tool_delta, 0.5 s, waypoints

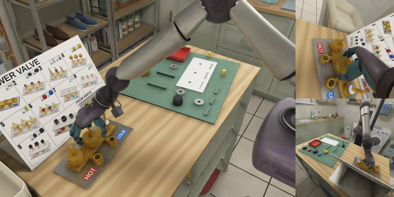R -191 664 587, 2 100 1, -95 2 -31, 63, tips 15 8 125, 24 86 125, 6 86 125, -10 40 66, -21 39 60. Base. Camera 1577, 0 64 77, 100 0 0

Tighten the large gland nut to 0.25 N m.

R496502495498500376499t500500500i500500500m500500500r500500499l500500500 B500500500
